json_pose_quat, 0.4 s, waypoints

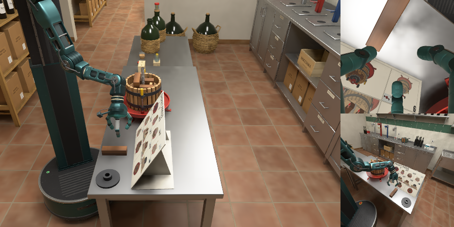R 435 214 122, -1 -2 -100, -92 39 0, 66, tips 0 -42 152, 35 20 152, -36 21 152. Base. Camera 1530 -63 982, -73 38 -57, 44 90 2
{"arm": {"position": [0.435, 0.214, 0.122], "rotation": [0.011, 0.553, -0.833, 0.007], "gripper": 0.066, "thumb": [0.000, -0.042, 0.152], "index": [0.035, 0.020, 0.152], "middle": [-0.036, 0.021, 0.152]}, "base": [0.000, 0.000, 0.000]}

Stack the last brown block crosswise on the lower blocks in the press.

{"arm": {"position": [0.454, 0.176, 0.098], "rotation": [0.002, 0.535, -0.845, 0.005], "index": [0.036, 0.020, 0.152]}}
